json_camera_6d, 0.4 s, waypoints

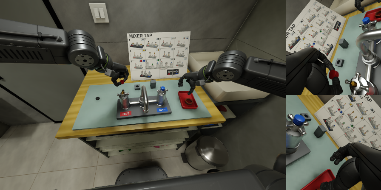R 210 -31 475, 0 67 74, -39 -69 62, 49, tips 12 8 105, 20 70 106, 6 70 105, -8 34 56, -18 33 50. L -92 -53 427, -1 67 74, -56 61 -56, 7, tips 14 -25 91, 15 -51 93, 5 -38 53, -9 -36 47, -18 -35 43. Base. Head -6 48. Camera 445, 0 -67 -74
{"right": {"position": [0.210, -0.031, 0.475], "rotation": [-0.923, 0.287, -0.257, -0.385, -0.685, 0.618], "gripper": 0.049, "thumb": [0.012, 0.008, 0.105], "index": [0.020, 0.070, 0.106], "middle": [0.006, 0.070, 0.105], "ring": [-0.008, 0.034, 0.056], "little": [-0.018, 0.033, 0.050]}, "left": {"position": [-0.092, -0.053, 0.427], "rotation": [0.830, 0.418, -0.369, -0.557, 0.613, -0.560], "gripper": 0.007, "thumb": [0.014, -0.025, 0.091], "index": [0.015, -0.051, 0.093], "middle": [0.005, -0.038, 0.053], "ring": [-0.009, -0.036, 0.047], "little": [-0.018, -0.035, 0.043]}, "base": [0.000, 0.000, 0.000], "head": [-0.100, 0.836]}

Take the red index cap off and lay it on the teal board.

{"right": {"position": [0.210, -0.032, 0.476], "rotation": [-0.923, 0.287, -0.257, -0.385, -0.684, 0.619], "gripper": 0.049, "thumb": [0.013, 0.008, 0.105], "index": [0.020, 0.070, 0.106], "middle": [0.006, 0.070, 0.105], "ring": [-0.008, 0.034, 0.055], "little": [-0.018, 0.033, 0.050]}, "left": {"position": [-0.096, -0.071, 0.534], "rotation": [0.928, 0.281, -0.245, -0.373, 0.687, -0.624], "gripper": 0.000, "thumb": [0.016, -0.035, 0.086], "index": [0.017, -0.040, 0.087], "middle": [0.005, -0.038, 0.053], "ring": [-0.009, -0.036, 0.046], "little": [-0.018, -0.034, 0.043]}, "base": [0.000, 0.000, 0.000], "head": [-0.101, 0.835]}
